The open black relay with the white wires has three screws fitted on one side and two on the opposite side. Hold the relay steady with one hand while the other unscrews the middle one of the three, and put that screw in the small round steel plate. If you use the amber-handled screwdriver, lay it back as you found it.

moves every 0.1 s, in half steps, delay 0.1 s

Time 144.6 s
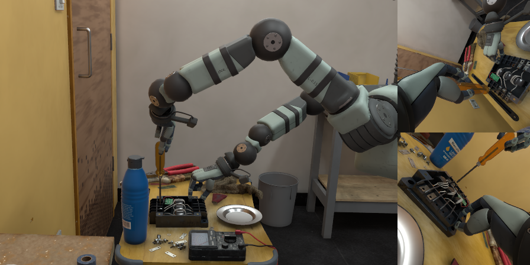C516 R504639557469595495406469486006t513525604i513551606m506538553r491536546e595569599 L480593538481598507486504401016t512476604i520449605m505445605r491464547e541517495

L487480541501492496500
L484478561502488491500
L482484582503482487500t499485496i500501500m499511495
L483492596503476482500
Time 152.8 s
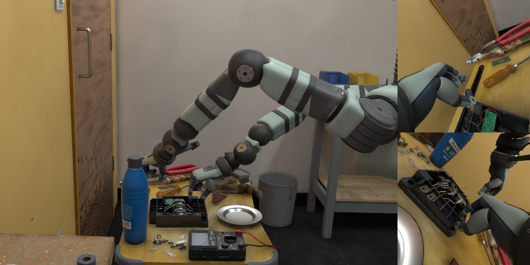C516 R504639558469595495406469486007t513525604i513551606m506538553r491536546e595569599 L474625564502596528580515442011t514478591i514446592m505464562r491467556e532534507

L504486462503464503500t500495500
L504486463505464505500t499504499i500503499
L506488461505464505500t500501499i501506498m500500498r500499498
L509494458504468507500t500501500i500501500m500499500r500499500
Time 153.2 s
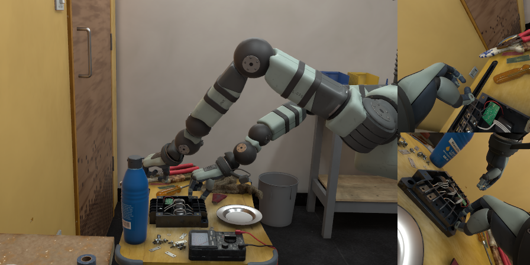C516 R504639558469595495406469486007t513525604i513551606m506538553r491536546e595569599 L474622556492595530592519465007t514476590i515449591m505464562r491467556e535528504

L512504455503470512500t501497500
L520518447501472518500t500496500m500500501r500500501
L526528445498478523500t500499500i500501500
L528534451498484521500t500497498i500504498m500500499r500500498
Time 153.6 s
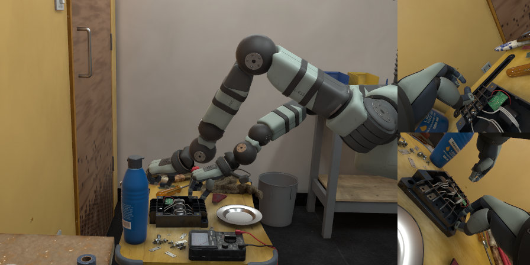C516 R504639558469595495406469486007t513525604i513551606m506538553r491536546e595569599 L476624545476593529595529485004t515474590i515450592m505463562r491466556e536526502

L522532461497488519500t500498500i500499500m499500500r500501500
L514524475497492513500i500498500
L508518492m500500501
L502512499
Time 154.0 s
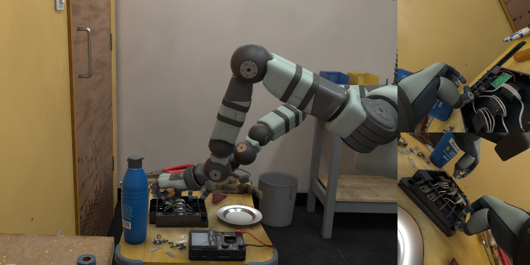C516 R504639558469595495406469486007t513525604i513551606m506538553r491536546e595569599 L479631538464590526592539492002t515472590i515450591m505463562r491467555e533531503

L502512501
L501510502
L502508501
L502506501
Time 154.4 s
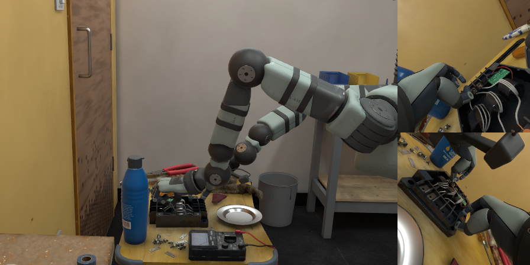C516 R504639558469595495406469486007t513525604i513551606m506538553r491536546e595569599 L479633538464590525592539492002t515471590i515449591m505463562r491467556e532534504

L502504501
hold
hold
hold
L501506502
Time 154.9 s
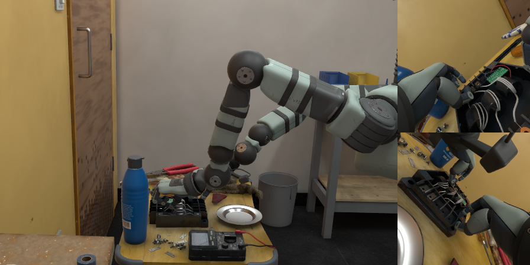C516 R504639558469595495406469486007t513525604i513551606m506538553r491536546e595569599 L479634538464590525592539492002t515471590i515449591m505463562r491467556e531535504

L499512502
L499516502
L501514502
L502512501
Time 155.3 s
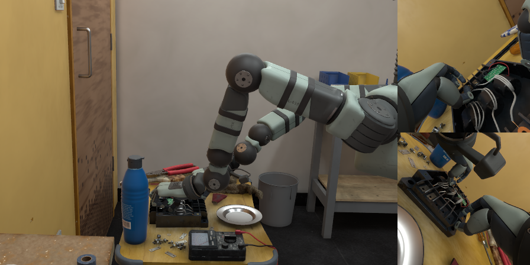C516 R504639558469595495406469486007t513525604i513551606m506538553r491536546e595569599 L479637539464590525592539492002t515471590i515449591m505463562r491467556e531537505

L502508499
hold
L502506499t500501501
Lt500502501
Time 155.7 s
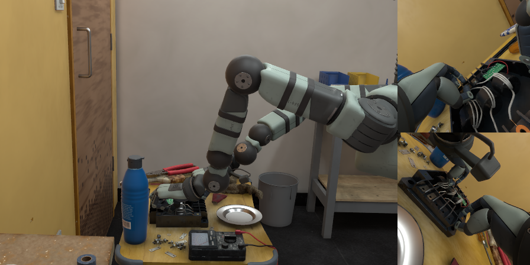C516 R504639558469595496406469486007t513525604i513551606m506538553r491536546e595569599 L479638539464590526592539492001t515470590i515449591m505463562r491467556e530538506

hold
L502506499501498502500
L502502499500492500500
L504500499499488498500t500503501
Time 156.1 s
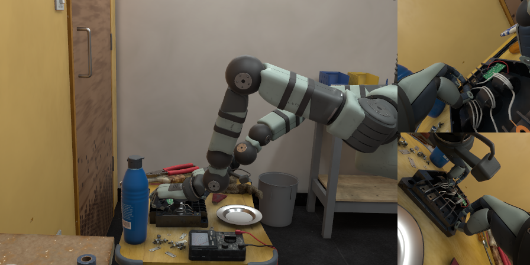C516 R504639558469595496406469486007t513525604i513551606m506538553r491536546e595569599 L479638539464590525592539493001t515470590i515449591m505463562r491467556e530538506

L502500501498486499500
L504500501498486499500
L504502501499490498500t501503502
L504506501
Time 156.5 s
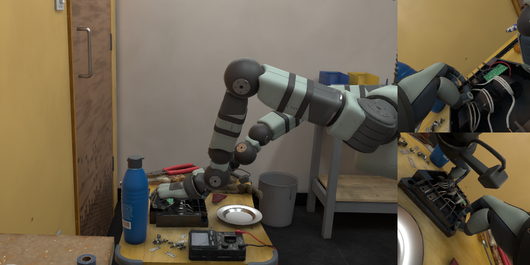C516 R504639558469595496406469486007t513525604i513550606m506538553r491536546e595569599 L479638539464591521593537501002t514471590i515449591m505463562r491467556e529539503

hold
Lt500502501
hold
Li500500501
Li499500501
L504502499499500496500
L506502498499500490500
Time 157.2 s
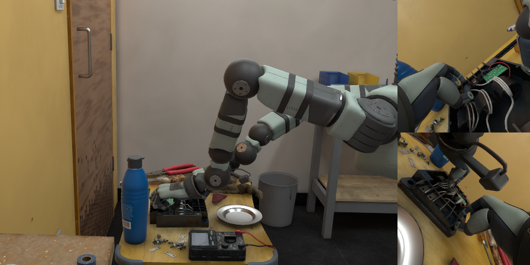C516 R504639558469595496406469486007t513525604i513550606m506538553r491536546e595569599 L479638539464591521593537502002t515471591i515450591m505463562r491467556e529540503

L506504498501500489500
L506504498500500492500
hold
L504506499t500502500
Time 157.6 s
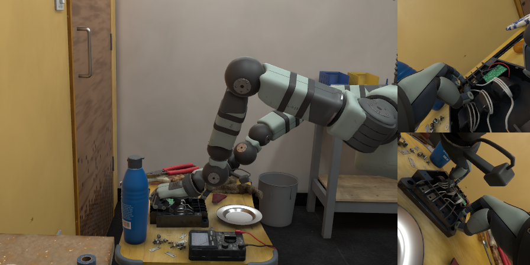C516 R504639558469595495406469486007t513525604i513550606m506538553r491536546e595569599 L479638539469593521595531502003t515472591i515449591m505463562r491467556e530538502

Li500501501
hold
L504504499
L504502499
L504498499i499500502
L506498498497498497500
L508498498496498493500
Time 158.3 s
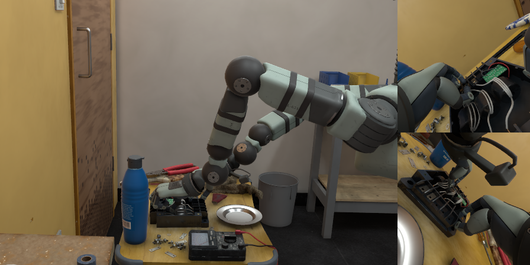C516 R504639558469595495406469486007t513525604i513550606m506538553r491536546e595569599 L479638539470593521595531502003t515473590i515450592m505463562r491467556e530538502

L506502498496498495500t500500501i500499500
L504506499
hold
hold
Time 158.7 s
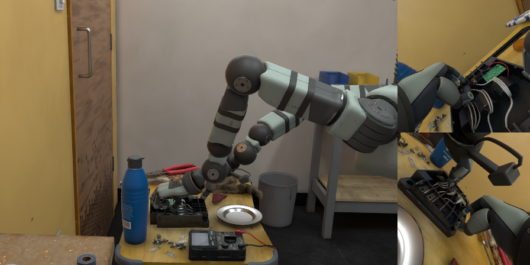C516 R504639558469595495406469486007t513525604i513550606m506538553r491536546e595569599 L480638539472594519596528502003t515472591i515450592m505463562r491467556e530537502

L504502499499500504500
L504500499500500508500
L504502499501500512500t499501500
L502506499501500512500
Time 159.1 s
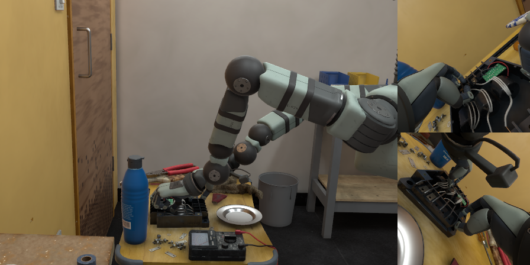C516 R504639558469595495406469486007t513525604i513550606m506538553r491536546e595569599 L480638538469593519595532503002t515471591i515449592m505463562r491467556e530538503

Li500500499
L504504499501500504500
hold
L503504497t499503501
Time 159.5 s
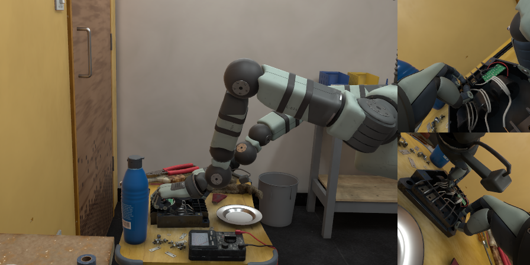C516 R504639558469595495406469486007t513525604i513550606m506538553r491536546e595569599 L480638539464591520593536503001t515470590i515450591m505463562r491467556e529540504

hold
hold
L501504498499496498500t499504501
L501506498498492494500
hold
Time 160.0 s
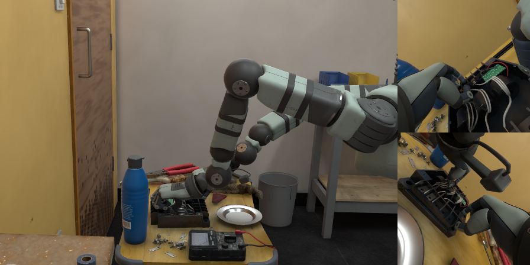C516 R504639558469595495406469486007t513525604i513550606m506538553r491536546e595569599 L480638538465592520594535504001t515470590i515450591m505463562r491467556e529540503

Li500499501
L503504497500500500500
Lt500504502i499499502
hold
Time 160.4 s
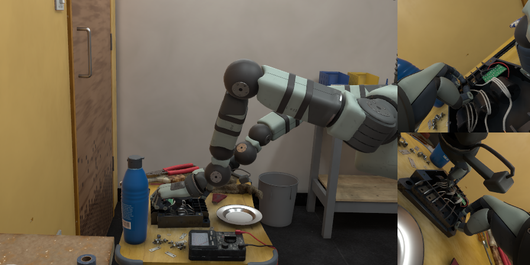C516 R504639558469595495406469486007t513525604i513550606m506538553r491536546e595569599 L480638538466592519594534506002t514471590i516450591m505463562r491467556e529540503

Lt500501502i499500502
Lt500496501i500503501
L504506499i500504501
Lt500495500
Lt501499499i500501500
Lt501497497i501503498m500500498r500499498
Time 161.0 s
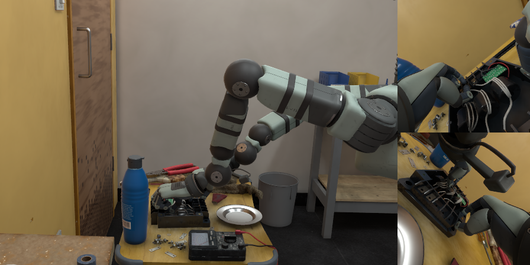C516 R504639558469595495406469486007t512525604i513550606m506538553r491536546e595569599 L480638538465592519594534506000t514469591i515452592m505463562r491467556e529540503

Lm500500497r500500497
Lt501496497i501504498
L504506499t500495498i500505499m500500497r500500498
Lm500500497r500500498
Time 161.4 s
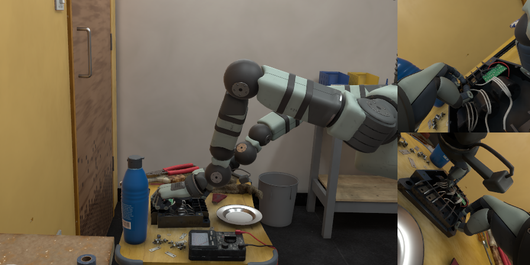C516 R504639558469595495406469486007t512525604i513550606m506538553r491536546e595569599 L480639538466592519594534506000t515470590i516452591m505463560r491467553e529540503

hold
Lt501495498m500500497r500500498
hold
Lm500500498r500499498
L504504499m500500498r500499498
L504500499
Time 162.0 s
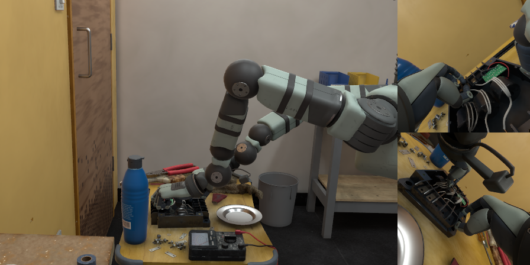C516 R504639558469595495406469486007t512525604i513550606m506538553r491536546e595569599 L480638538465592519594534506000t514470591i515452591m505463555r491466550e529540503

L504498499
L504496499i501505498m500499498r500499498
L502494499
L502494499
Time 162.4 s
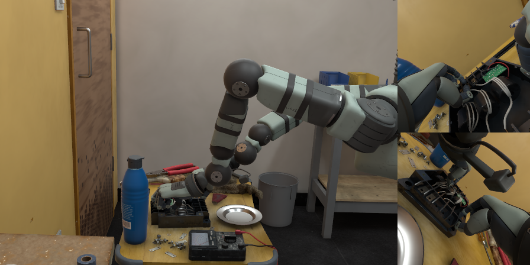C516 R504639558469595495406469486007t512525604i513550606m506538553r491536546e595569599 L480638538466592518594533506000t514470591i515452592m505463554r491465548e529540503

hold
Rt504521493i504477490 L502494501
hold
L502494501
hold
L502498501
R502502499 L502502501
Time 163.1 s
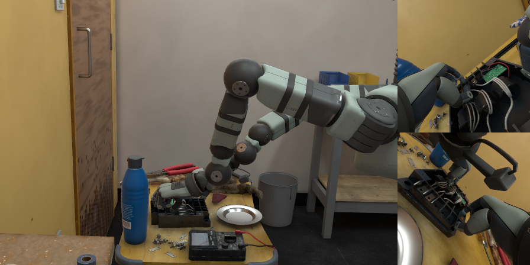C516 R504639558469595496406469486007t513524604i515550606m506538553r491536546e595569599 L480638538466592518594533506000t514470591i515452592m505462552r491464547e529539503

hold
R504502499 Lr500499500
Lm500500501r500500501
hold
Lt501494497i501505498
Rt504521492i503477489
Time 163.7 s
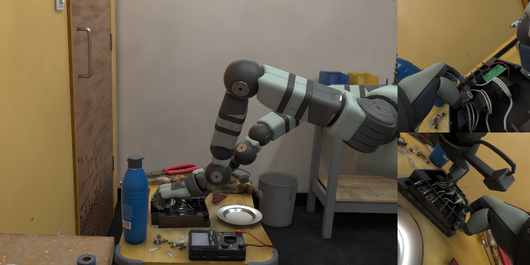C516 R504639558469595496406469487007t513524604i515550606m506538553r491536546e595569599 L480638538466592518594534506000t514470591i515452592m505462553r491464548e529540503

L502500499
Lt501495497
hold
R502502499
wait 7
L502500501502494499500
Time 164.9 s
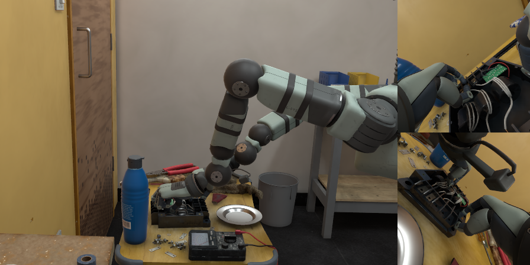C516 R504639558469595495406469486007t513524604i513550606m506538553r491536546e595569599 L480638538466592518594534506000t514470591i516452592m505462553r491464548e529540503

L502498501505484496500
L502498501509478495500
L502498501511474495500
L502498499509474495500
